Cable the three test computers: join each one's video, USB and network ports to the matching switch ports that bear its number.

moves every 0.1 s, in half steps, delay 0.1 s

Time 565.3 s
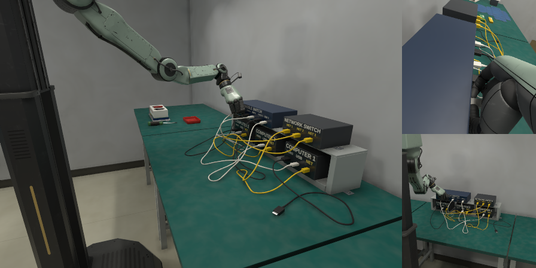C517 R554565542534594508511504401000t516545626i525571630m508554575r487551567e462506513

hold
hold
hold
hold
hold
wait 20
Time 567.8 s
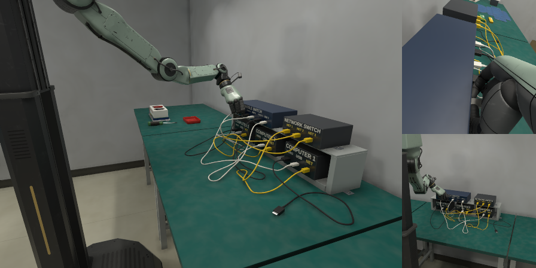C517 R554565542534594508511504401000t516545626i525571630m508554575r487551567e462506513

hold
hold
hold
hold
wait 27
R503498503501498498500t510521489i505476485r500501500
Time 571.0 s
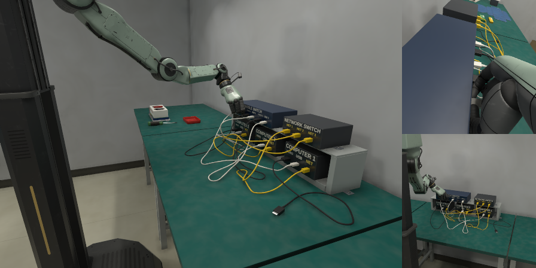C517 R554565542534594508511504401000t516545626i525571630m508554575r487551567e462506513

R500498500499496497500t509517492i504479488
R498500499498496493500t508514494i503482491
R498500499498494487500t508513495i503484492
R498500499498492482500t508511495i502485492
R497500501499494485500t507510496i501486492
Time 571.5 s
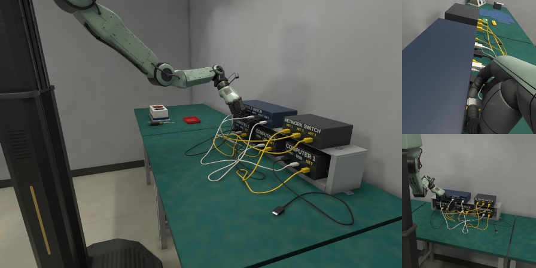C517 R554565541540591508515502401000t516544627i525571631m508554575r487552567e458511511

R499500502499496491500t506507498i501490495
R500498500t505504499i501494497
R500498500501500498500t505505499i501493497
Rt504507498i501492496
Rt503509496i502491495
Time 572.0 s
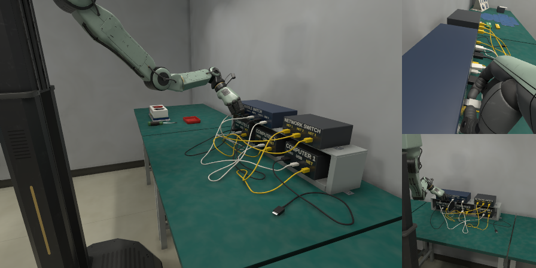C517 R554565542546588509518501402002t520541628i524571631m508554575r487552567e454515509

Rt502510496i502490495
Rt502511495i502489494
hold
hold
Rt504510496
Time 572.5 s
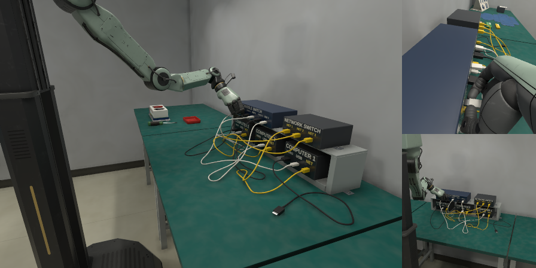C517 R554565542546588509518501402001t519542627i524571631m508554575r487552567e454516509

hold
hold
hold
hold
hold
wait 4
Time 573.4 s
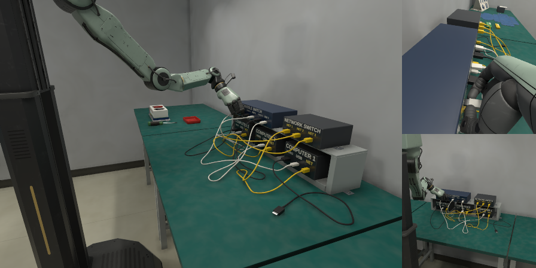C517 R554565542546588509518501402001t520542627i524571631m508554575r487552567e454516509

hold
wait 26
R489500496t504512495i503487493
R473500492
R455498488499494502500t503511496i502488494
R442496483499486504500t503507498i500492496
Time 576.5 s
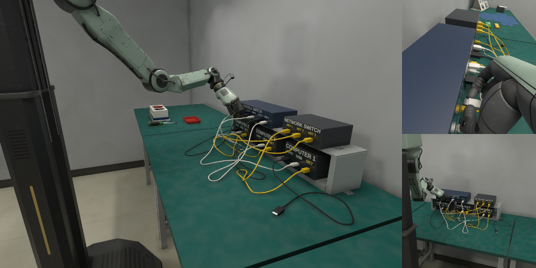C517 R551565541546588509518501402001t520542628i526570631m508554575r487552567e452518507

R432496482499480504500t502506498i500493496
R430498481499478504500t502508497i501492496
R431500479497472503500t502511496i502490495
R434504478497462503500t502512495i502488494
R436506477499456504500t503513494i503487493
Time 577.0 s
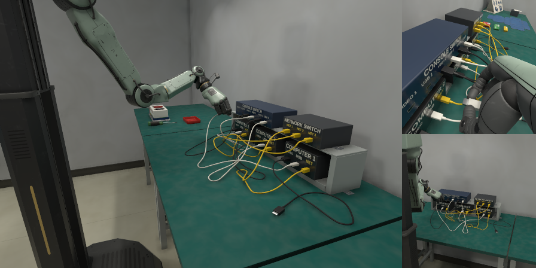C517 R533564536540590516537500407002t521541628i524570631m508554575r487552567e435533495

R442508477499452502500t503513494
R449508477498450499500
R451510478500450500500
R451512478499450502500
R454514475499448502500
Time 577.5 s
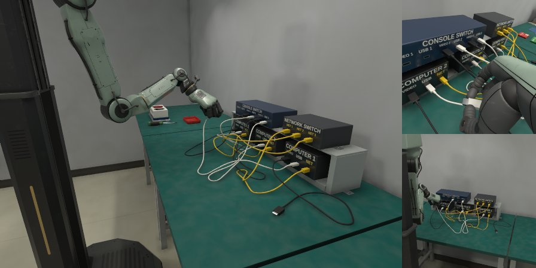C517 R516566531528591531575500434001t521542628i526570631m508554575r487552567e416543474

R457516472500448500500
R460520468500450500500
R466524466500450500500
R470526466500452500500
R472526466500454500500
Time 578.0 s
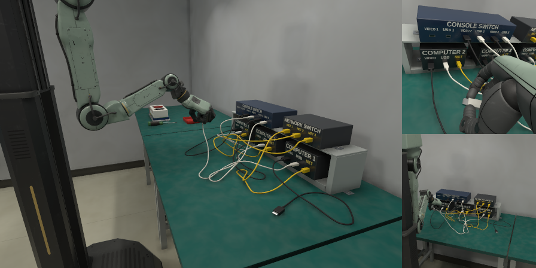C517 R504571523509591540597500477001t521542628i526570631m508554575r487552567e399545459

R474526467500454500500
R474526467500456500500
R473530464499456502500
R471534464499456502500
R470540461500456500500
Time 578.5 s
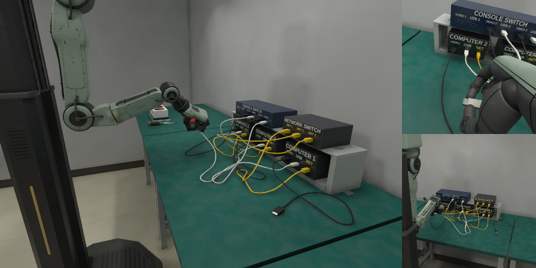C517 R495579513491591540598501521001t521542628i526570631m508554575r487552567e390545458

R463552455500456500500
R463558455500462500500
R468554460500470500500
R475544470499478502500
R483532477497484501500
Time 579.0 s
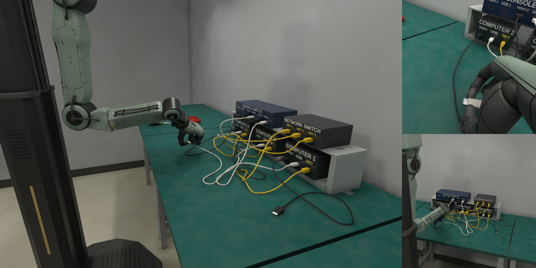C517 R485592502478591535584500555001t521542628i526570631m508554575r487552567e389544461

R488520485498490499500
Rt504511495i501488493
Rt503507497i500491495
Rt503505498i500493496
Rt502506498
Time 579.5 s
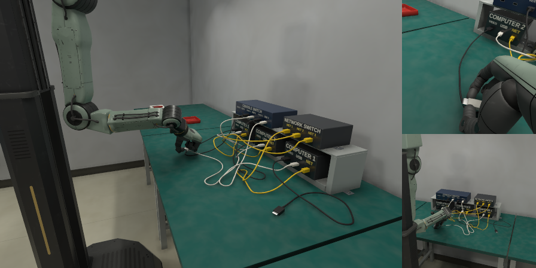C517 R482597498475591532579500561001t521542628i525570631m508554575r487552567e390545461

Ri501494497
hold
hold
hold
hold
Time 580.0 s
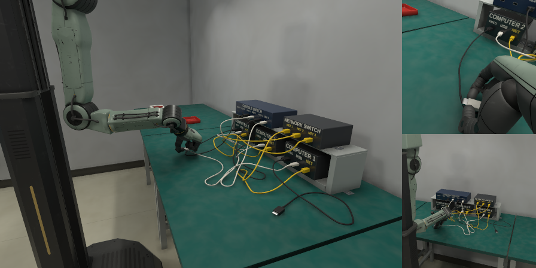C517 R483597498475591532579500561002t522541628i525570631m508554575r487552567e390545461

hold
hold
hold
hold
hold
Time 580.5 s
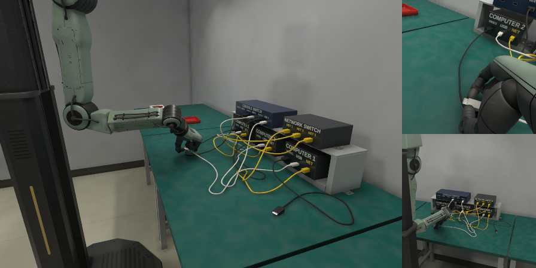C517 R483597498475591532579500561002t522541628i525570631m508554575r487552567e390545461

hold
R503512497496500501500
R503522497492502499500
R503522499
R498518499
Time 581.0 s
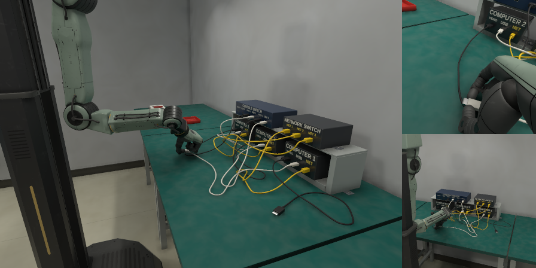C517 R483600498475592529579502561002t522541628i525570631m508554575r487552567e390545461

R500510500
R500506500
hold
hold
Rt500506498
